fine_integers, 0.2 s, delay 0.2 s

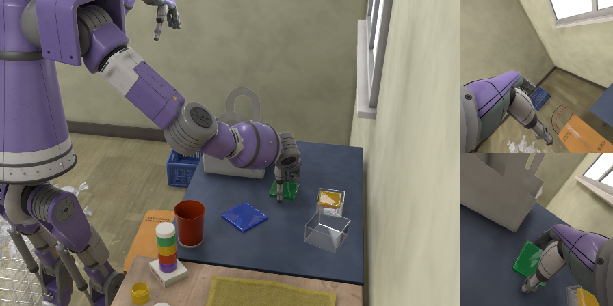R 349 -550 14, 1 0 -100, 99 16 1, 90, tips 15 -6 125, 24 99 125, 6 99 125, -10 40 66. L 516 -68 353, 0 0 -100, -100 0 0, 96, tips 15 12 123, 21 -106 124, 4 -106 125, -13 -107 122. Camera -906 -1020 958, 76 39 -53, 46 -89 0
34883,-54962,1439,20328,23896,81,8988,1491,-578,12459,2383,9932,12547,621,9886,12528,-1004,4028,6587,51578,-6781,35303,22185,-22239,56,9600,1509,1201,12308,2107,-10571,12422,399,-10625,12528,-1252,-10685,12156

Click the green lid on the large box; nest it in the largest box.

34823,-54884,1250,20347,23920,37,7375,1481,418,12457,2382,8832,12547,598,8795,12518,-1003,4038,6549,51607,-6802,35264,22182,-22237,45,9600,1509,1201,12308,2107,-10571,12422,399,-10625,12528,-1252,-10685,12156
